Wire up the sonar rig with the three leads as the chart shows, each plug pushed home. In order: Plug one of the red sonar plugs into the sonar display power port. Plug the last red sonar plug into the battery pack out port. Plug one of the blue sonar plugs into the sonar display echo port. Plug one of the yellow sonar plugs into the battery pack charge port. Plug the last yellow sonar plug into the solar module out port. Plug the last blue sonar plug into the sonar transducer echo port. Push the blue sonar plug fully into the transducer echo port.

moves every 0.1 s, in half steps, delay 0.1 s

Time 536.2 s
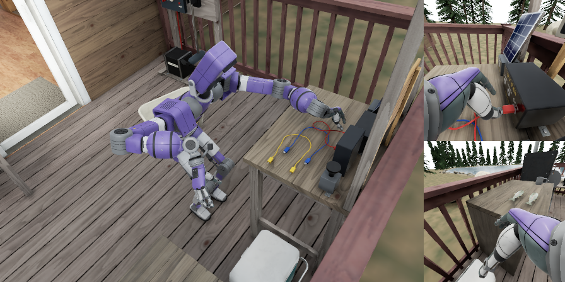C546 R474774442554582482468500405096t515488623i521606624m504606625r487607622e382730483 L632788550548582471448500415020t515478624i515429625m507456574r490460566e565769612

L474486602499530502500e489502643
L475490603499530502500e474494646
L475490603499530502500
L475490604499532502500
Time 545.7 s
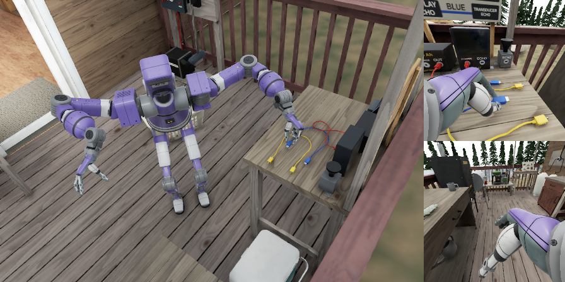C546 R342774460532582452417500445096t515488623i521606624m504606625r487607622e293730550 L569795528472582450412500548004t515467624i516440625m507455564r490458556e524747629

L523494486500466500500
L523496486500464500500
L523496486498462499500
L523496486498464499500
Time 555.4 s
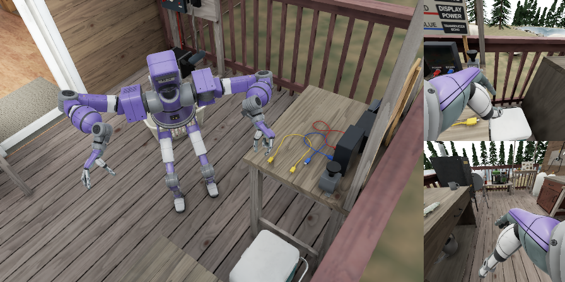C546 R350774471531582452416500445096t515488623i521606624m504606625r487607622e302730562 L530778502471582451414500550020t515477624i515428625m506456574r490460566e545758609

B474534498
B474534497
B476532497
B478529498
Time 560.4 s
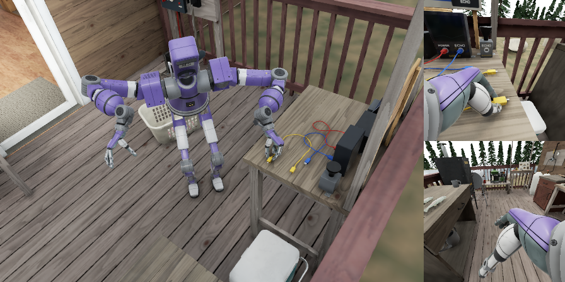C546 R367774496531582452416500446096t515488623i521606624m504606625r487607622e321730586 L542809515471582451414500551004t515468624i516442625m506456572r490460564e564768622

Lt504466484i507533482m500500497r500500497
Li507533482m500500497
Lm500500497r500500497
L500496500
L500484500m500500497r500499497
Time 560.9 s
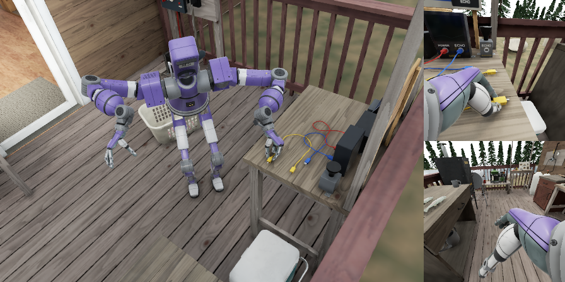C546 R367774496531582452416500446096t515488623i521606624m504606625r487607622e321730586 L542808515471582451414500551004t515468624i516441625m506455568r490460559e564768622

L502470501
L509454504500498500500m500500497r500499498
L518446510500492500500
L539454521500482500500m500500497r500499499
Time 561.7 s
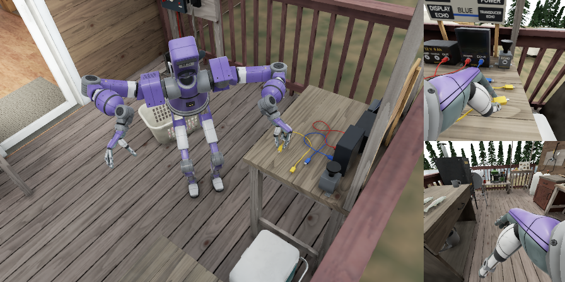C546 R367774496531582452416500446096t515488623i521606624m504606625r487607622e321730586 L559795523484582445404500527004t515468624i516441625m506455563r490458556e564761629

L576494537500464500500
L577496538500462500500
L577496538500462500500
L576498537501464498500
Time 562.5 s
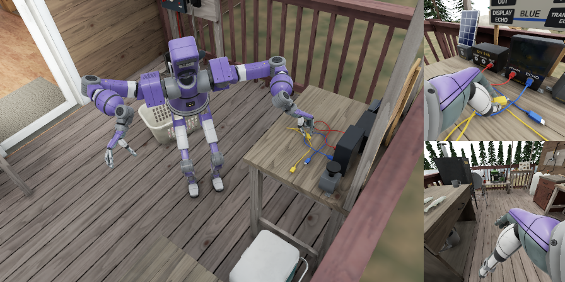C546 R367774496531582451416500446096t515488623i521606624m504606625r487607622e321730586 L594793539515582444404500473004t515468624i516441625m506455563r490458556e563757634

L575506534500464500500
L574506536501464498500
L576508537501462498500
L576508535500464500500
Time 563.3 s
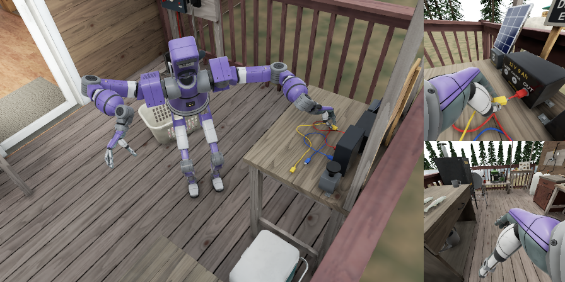C546 R367774496531582452416500446096t515488623i521606624m504606625r487607622e321730586 L629797555542582460432500427004t515468624i516441625m506455563r490458556e564762625

L565508517501474498500e498520454
L554508501501482498500
L543510490501490498500
L530506487499496497500
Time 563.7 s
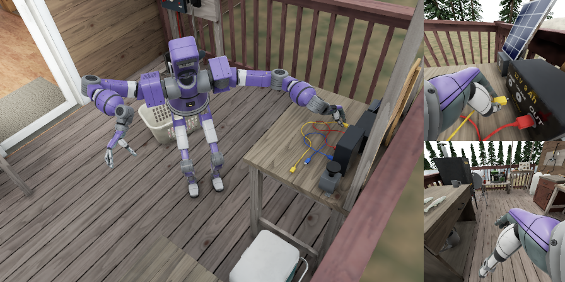C546 R367774496531582451416500446096t515488623i521606624m504606625r487607622e321730586 L641799556547582467443500418004t515468624i516441625m506455563r490458556e563766614

L516502487
L508502492
L502500496500500500500
hold
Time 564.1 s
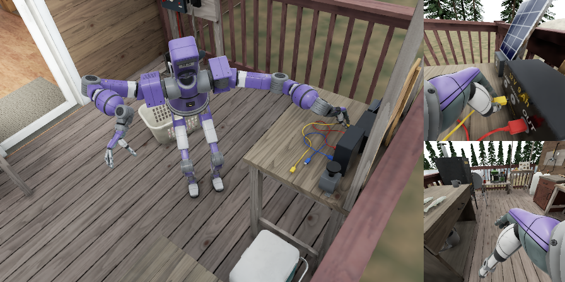C546 R367774496531582452416500446096t515488623i521606624m504606625r487607622e321730586 L644799555548582467443500418004t515468624i516441625m506455563r490458556e563767611

L500500500
hold
L503500499
L504500495500502500500
L508500492
L508500492
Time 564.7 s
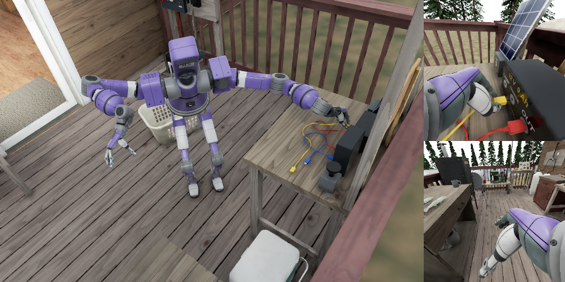C546 R367774496531582452416500446096t515488623i521606624m504606625r487607622e321730586 L644799554547582467443500418004t515468624i516441625m506455563r490458556e563767610

L508500492
L509500495
L508500492
L508500492
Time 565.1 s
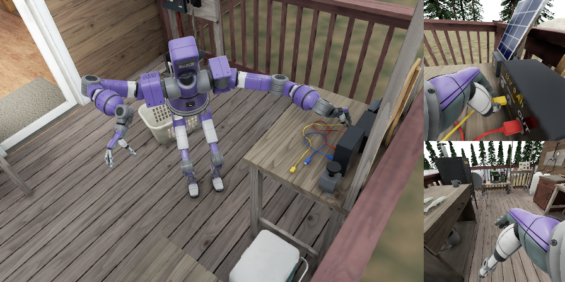C546 R367774496531582451416500446096t515488623i521606624m504606625r487607622e321730586 L646799553547582467443500418004t514467624i516441625m506455563r490458556e562768607

hold
hold
hold
L502502494499494497500t508463482i508537479r500499499
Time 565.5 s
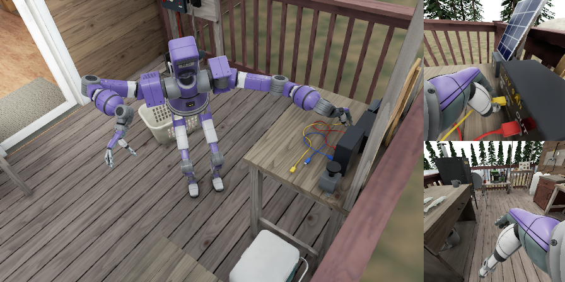C546 R367774496531582451416500446096t515488623i521606624m504606625r487607622e321730586 L647799553547582467443500418004t513467623i516441625m506455563r490458556e562768606

L502502490499488497500t508463481i508537478
L508502482498488499500
L514502473498490499500t509463481i508538478
L511504474
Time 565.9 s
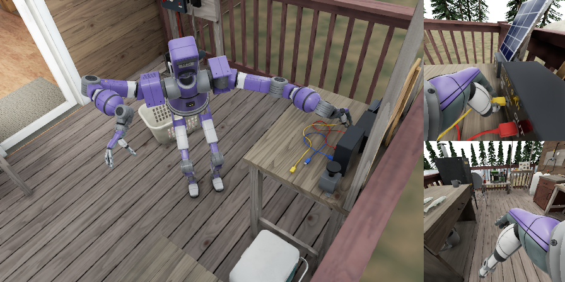C546 R367774496531582451416500446096t515488623i521606624m504606625r487607622e321730586 L647799552550581470450500414003t511466623i516440625m506455563r490457556e560767598

hold
Lt509465482i509540477
hold
Lt507473489i506532485
L502502494500502500500t503490497i502512496
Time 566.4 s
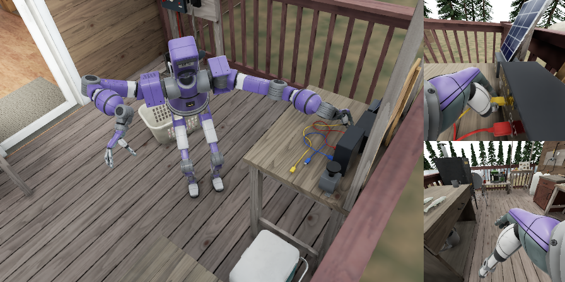C546 R367774496531582451416500446096t515488623i521606624m504606625r487607622e321730586 L648799551551581472452500412002t510465622i515440626m506455563r490457555e559767596

L500500500500500500500t501501500i500499500
L500500500t501501500i500499500
L500500500t501502500i500499500
Lt501502500i500499500
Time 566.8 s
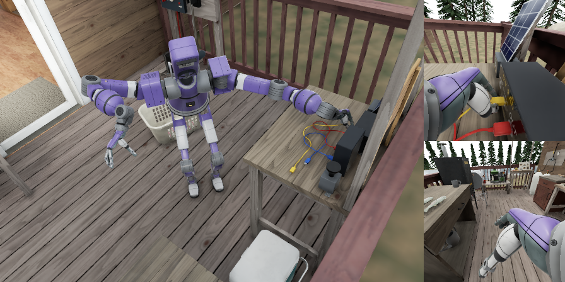C546 R367774496531582451416500446096t515488623i521606624m504606625r487607622e321730586 L648799551551581472452500412006t510467623i515437626m506455563r490457555e559767597

Lt501506500i499495499m500500502r500501502
Lt503510501i500490499r500501505
Lt504508501i500493499m500500505r500501505
Lt503505501m500503506r500501505
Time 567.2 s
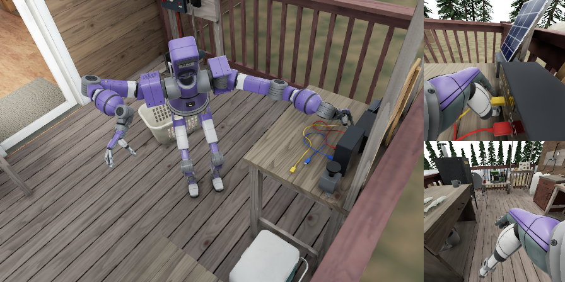C546 R367774496531582452416500446096t515488623i521606624m504606625r487607622e321730586 L648799551551581472452500412019t513476624i515429625m506456565r490458560e559767597

L499498502m500501508r500501505
L491486507t501501501m500500506r500501504
L481470514500502500500m500500502r500501503
L468454519500506500500m500499502
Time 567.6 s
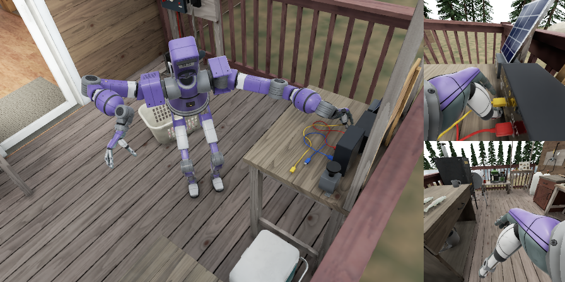C546 R367774496531582452416500446096t515488623i521606624m504606625r487607622e321730586 L646795552551581471451500413020t514478624i515428625m506457573r490459565e561767601

L456450520500510500500
L446458514500522500500
L439474506501532503500
L438486502501536503500
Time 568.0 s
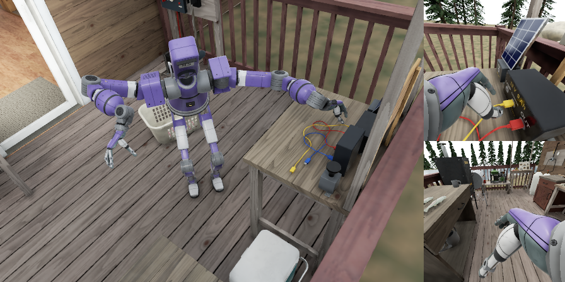C546 R367774496531582452416500446096t515488623i521606624m504606625r487607622e321730586 L634787555547581464439501421021t515478625i515428625m506456574r490460566e564764618

L440492498501538503500
L441492494499538502500
L441492494499538502500
L441494496501538503500
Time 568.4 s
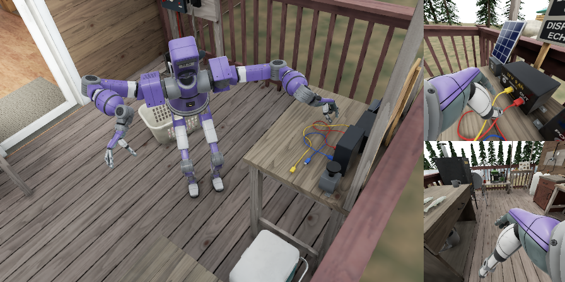C546 R367774496531582452416500446096t515488623i521606624m504606625r487607622e321730586 L621785554535581453419501441021t515478625i515428625m506456574r490460566e563757634

L441494496501538503500
L443494495501538503500
L441492494499538502500e485478550
L441492494499538502500
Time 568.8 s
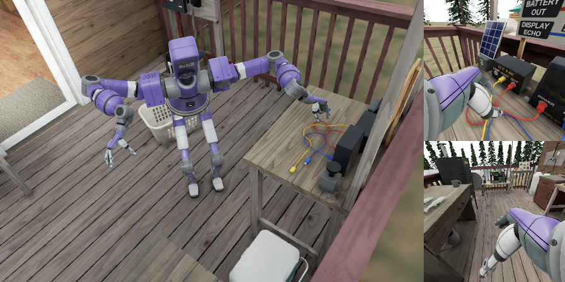C546 R367774496531582452416500446096t515488623i521606624m504606625r487607622e321730586 L607783553520581446406501466021t515478625i515428625m506456574r490460566e561751645

L443492495499538502500
L443492495500538500500
L443492495500538500500
L443492495502538501500
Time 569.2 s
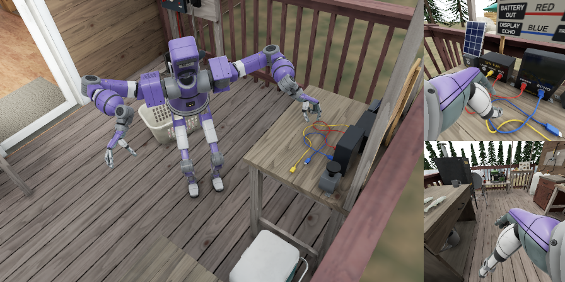C546 R367774496531582452416500446096t515488623i521606624m504606625r487607622e321730586 L594782552504582442400501494021t515478625i515428625m506456574r490460566e557747653

L444492493501536503500
L444492493499536502500
L442492493500538500500
L444492493500538500500e489500519
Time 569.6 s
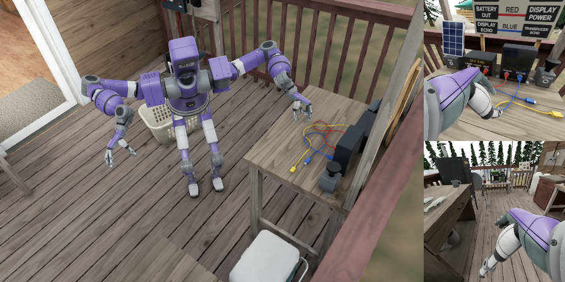C546 R367774496531582452416500446096t515488623i521606624m504606625r487607622e321730586 L581780551488582444402501521021t515478625i515428625m506456574r490460566e554745658

L444492493499538502500e492502514
L449492493499534502500e493498510
L455494494500530500500e496502509
L465496496500524500500e498502506
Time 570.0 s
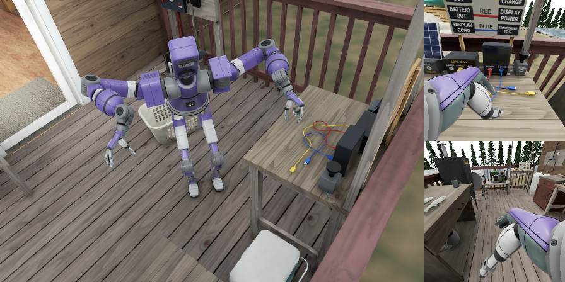C546 R367774496531582452416500446096t515488623i521606624m504606625r487607622e321730586 L569778549474582449411501545021t515478625i515428625m506456574r490460566e553745661

L475496498500516500500
L486498498500508500500
hold
hold
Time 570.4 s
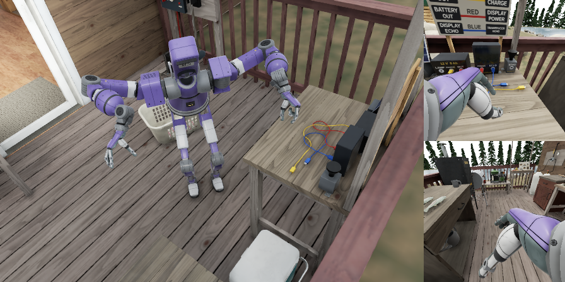C546 R367774496531582452416500446096t515488623i521606624m504606625r487607622e321730586 L565778549471582451414501552021t515478625i515428625m506456574r490460566e553745661

hold
B504500500
B515499500
B529498500
B543498499
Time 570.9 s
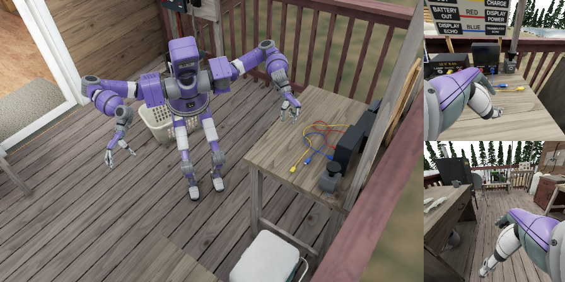C546 R368773491531582451416500446096t515488623i521606624m504606625r487607622e321730580 L566778544471582450414501552021t515478625i515428625m506456574r490460566e554745655

B553498499
L502502496 B558497499
B558497500
B551497500
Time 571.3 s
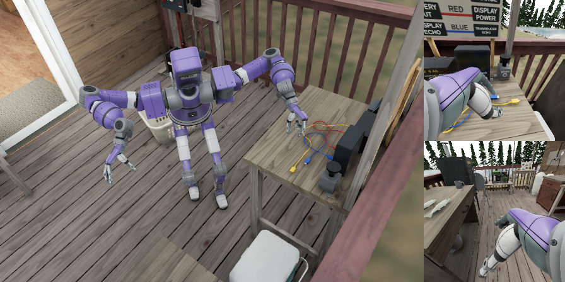C546 R372774466531582452416500446096t515488623i521606624m504606625r487607622e326730556 L570778519471582451415500552021t515478625i515428625m506456574r490460566e558745631

B541498499
B528499499
B512500500
hold
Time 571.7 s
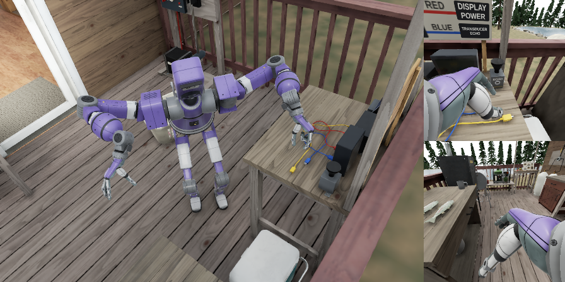C546 R374774452531582452416500446096t515488623i521606624m504606625r487607622e328730543 L573778505470582451415500552021t515478625i515428625m506456574r490460566e560745618

hold
hold
hold
hold
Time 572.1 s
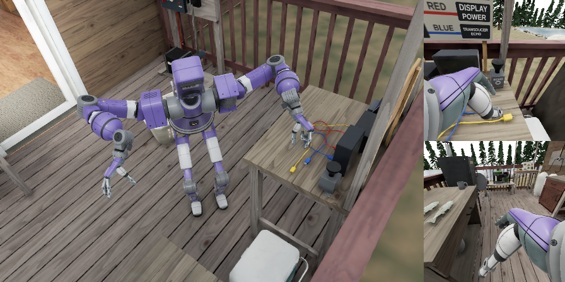C546 R374774454531582451416500446096t515488623i521606624m504606625r487607622e328730544 L573778506470582451415500552021t515478625i515428625m506456574r490460566e560745618

hold
L499514502
L499530502
L499546502
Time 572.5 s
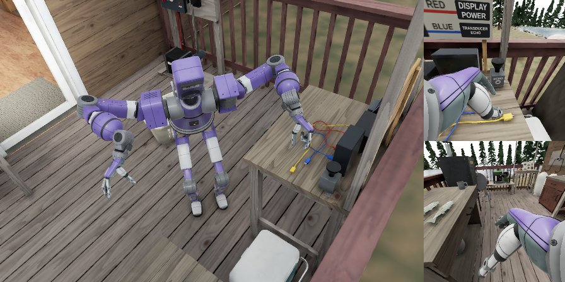C546 R374774453531582451416500446096t515488623i521606624m504606625r487607622e328730544 L572781506470582451415501552021t515478625i515428625m506456574r490460566e560745619

L501554503
L500556504
L498552504
L499542502
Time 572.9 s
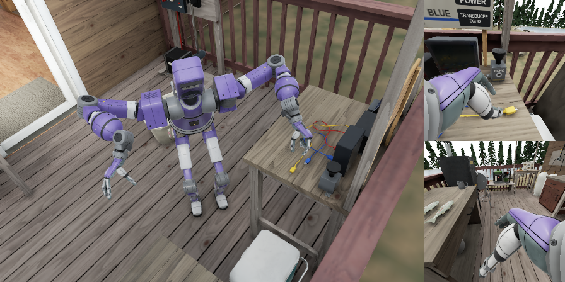C546 R374774453531582451416500446096t515488623i521606624m504606625r487607622e328730544 L572793507470582451415501552021t515478625i515428625m506456574r490460566e560745619

L499530502
L499516502
hold
hold
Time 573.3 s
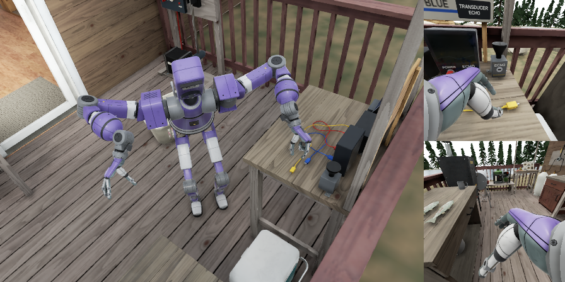C546 R374774453531582451416500446096t515488623i521606624m504606625r487607622e328730544 L572797507470582451415500552021t515478625i515428625m506456574r490460566e560745618

L496508489
L488520477
L483530469
L478536465
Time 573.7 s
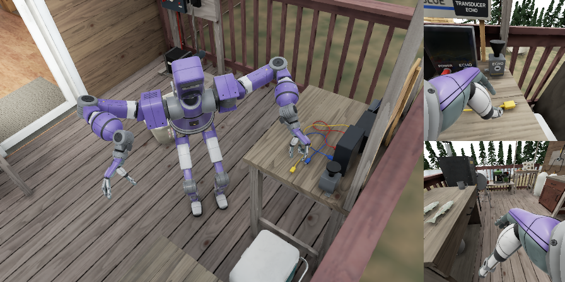C546 R374774453531582451416500446096t515488623i521606624m504606625r487607622e328730544 L570801503470582451415500552021t515478625i515428625m506456574r490460566e563748614

L480536470
L483532478
L491524485
L496516494
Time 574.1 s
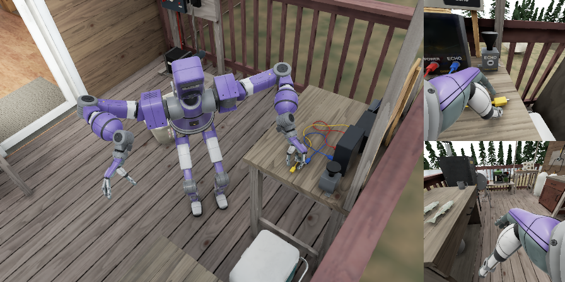C546 R374774453531582451416500446096t515488623i521606624m504606625r487607622e328730544 L567808498470582451415500552021t515478625i515428625m506456574r490460566e566752608

hold
L500502500
hold
Lt500494500i500503501
hold
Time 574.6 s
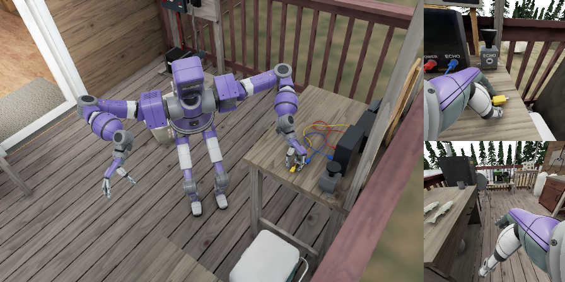C546 R374774453531582451416500446096t515488623i521606624m504606625r487607622e328730544 L567808498470582451415500552020t515477625i515429625m506456574r490460566e566752608

Lt500494499i500504500
Lt500494500i500506500
Li500506500
Li500506500
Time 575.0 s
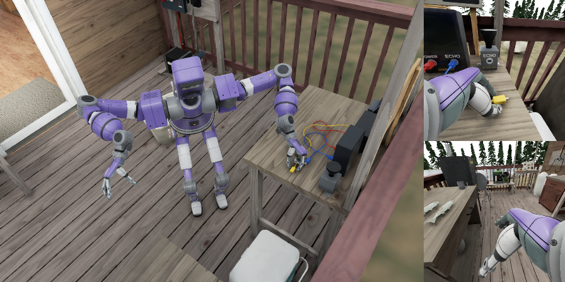C546 R374774453531582451416500446096t515488623i521606624m504606625r487607622e328730544 L567809498470582451415500552009t515470625i515435626m506456574r490460566e566752608

Lt500495500i501507500
Lt500495500i501507500
Lt500494498i501506498
Lt501483493i502517493m500500498r500500498
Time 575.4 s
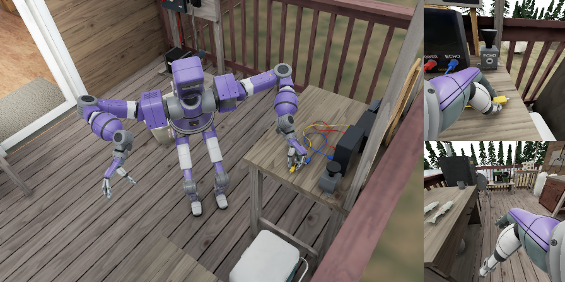C546 R374774453531582451416500446096t515488623i521606624m504606625r487607622e328730544 L567808498470582451415500552005t515468625i516439626m506456574r490460566e566752608

Lt503472488i505527487m500500497r500500497
Lt502476491i504522491m500500497
Lt502483494i503516494m500500497r500500497
Lm500500497r500500497
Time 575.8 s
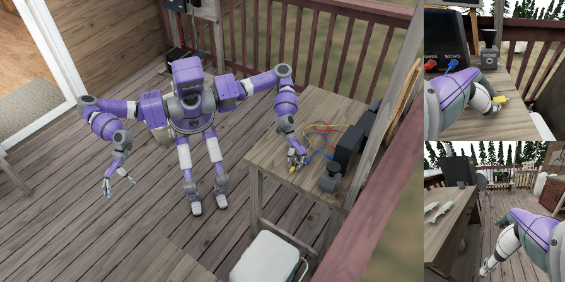C546 R374774453531582451416500446096t515488623i521606624m504606625r487607622e328730544 L567809498470582451415500552004t515467624i517440625m506456571r490460562e566752608

Lm500500497
Lm500500497r500500497
hold
L500492500m500500497r500499497
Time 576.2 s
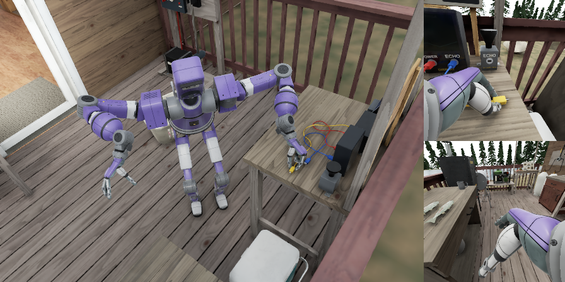C546 R374774453531582451416500446096t515488623i521606624m504606625r487607622e328730544 L567809498470582451415500552004t515467624i516439625m506456567r490460559e566752608

L500478500
L505462504500498500500m500500497
L512448512500494500500m500500497r500499499
L527448529500488500500e484490532
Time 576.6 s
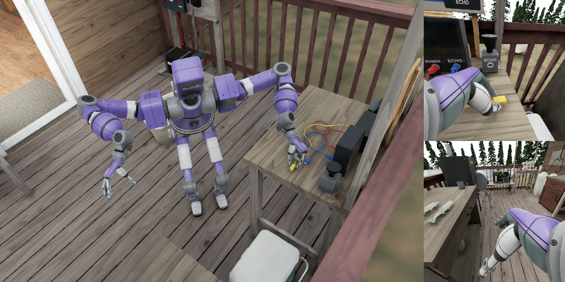C546 R374774453531582451416500446096t515488623i521606624m504606625r487607622e328730544 L568801499471582450413500550004t515467624i516439625m506456564r490458557e565750610

L547462548500480500500e477488544
L562476564499472502500e471482548
L571488574500468500500e467482551
L572494575500468500500
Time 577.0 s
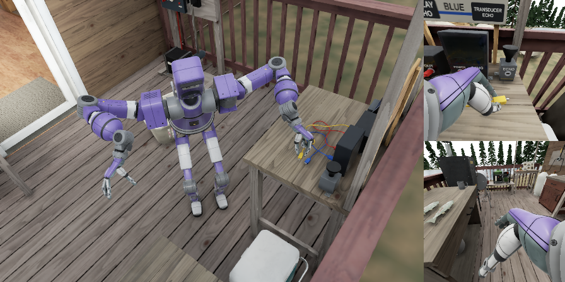C546 R374774453531582451416500446096t515488623i521606624m504606625r487607622e328730544 L580795511481582446406500533004t515467624i516439625m507456563r490458556e559747621

L574494575500466500500
L572494575500466500500
L572496575500466500500
L574496575500466500500
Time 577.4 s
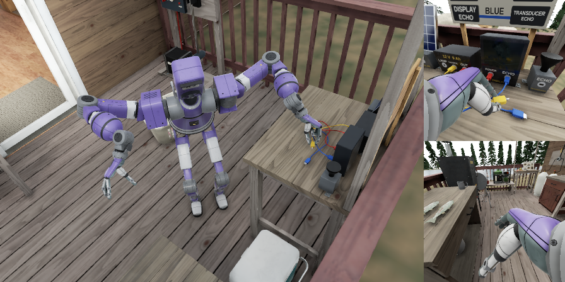C546 R374774453531582451416500446096t515488623i521606624m504606625r487607622e328730544 L597794528495581442400500508004t515467624i516439625m507456563r490458556e552744629

L572498575500468500500e481500520
L574498575500466500500e484502517
L573500573501466498500e492504509
L573502573503466499500
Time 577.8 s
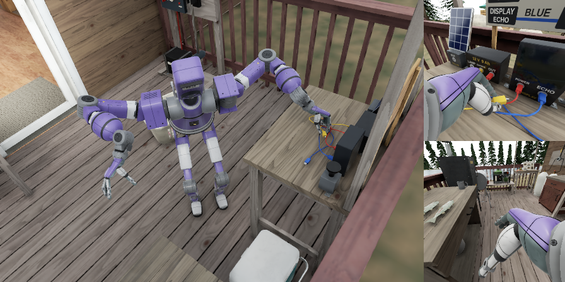C546 R374774453531582451416500446096t515488623i521606624m504606625r487607622e328730544 L614793544510581443401500483004t515467624i516439625m507456563r490458556e549743633

L573502573500466500500t503484495m500499500r500499500
L572504575500466500500i502516494
L573504573501466498500t503482494i503518493
L573506573501468498500
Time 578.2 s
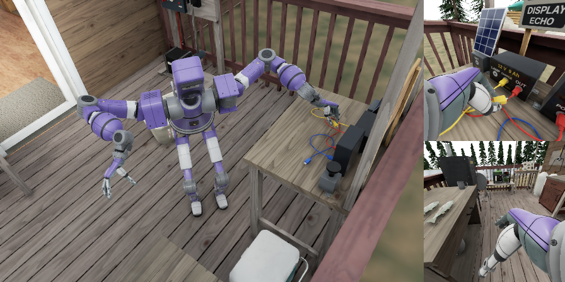C546 R374774453531582451416500446096t515488623i521606624m504606625r487607622e328730544 L631794560524581447409500459005t517467624i516440625m507455563r490457556e549743633

L573508573500468500500t502478492i504521492
L573508573500466500500t501479492i502519492r500500499
L572508570501466498500t502478492i502521491e522514479
L572508570501466498500t503475490i502525489e524516475
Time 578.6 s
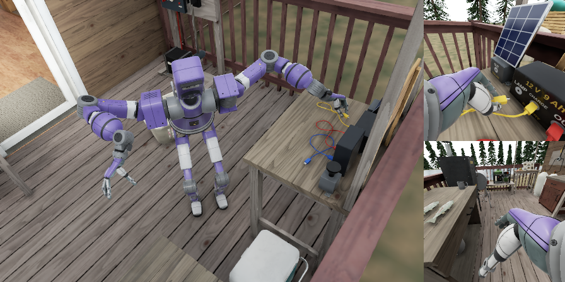C546 R374774453531582451416500446096t515488623i521606624m504606625r487607622e328730544 L647796576536581454421500438004t516467624i517440625m507455563r490457555e552745629

L575508574501466498500t504472488i504527487e529516469
L571508568503468499500t504468485i503530484e532514461
L565508556500470500500t504465483i507533483e531518459
L557508533500478500500
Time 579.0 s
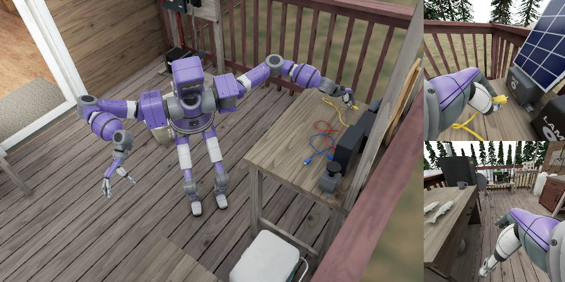C546 R374774453531582451416500446096t515488623i521606624m504606625r487607622e328730544 L663798591545581464438500421004t517466624i516440625m507455563r490457555e559748622

L553508510501486498500
L540508493
L525506487501498498500
L514502488t503469486i506530485
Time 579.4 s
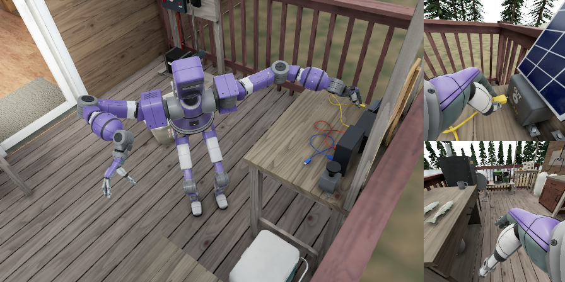C546 R374774453531582451416500446096t515488623i521606624m504606625r487607622e328730544 L672799591548581467443500418004t517466624i516440625m507455563r490457555e564752612

Lt501477491i504523490m500500499
Lt500485495i503516494r499499500
hold
Lt503485495
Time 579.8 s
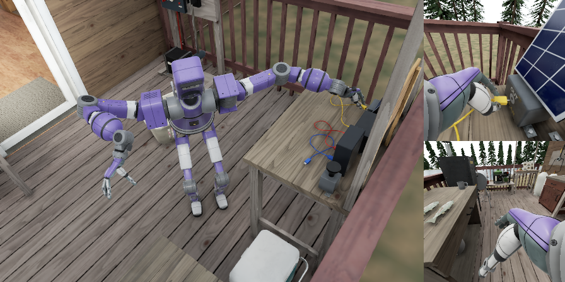C546 R374774453531582451416500446096t515488623i521606624m504606625r487607622e328730544 L673799590548581467443500418004t515467624i518440626m507455562r489456555e564752611

Lt504484495m500500501
hold
hold
hold
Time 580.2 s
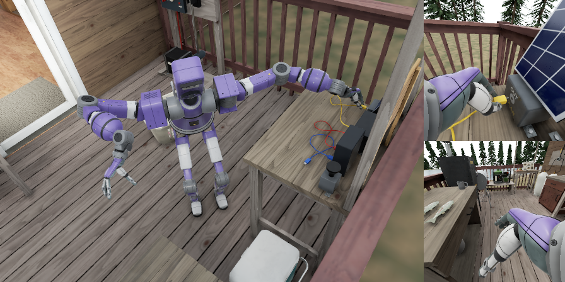C546 R374774453531582451416500446096t515488623i521606624m504606625r487607622e328730544 L673799590548581467443500418005t517467624i516440625m507455562r489456555e564752611

hold
hold
L503500499502508501500
L504498500501516503500
hold
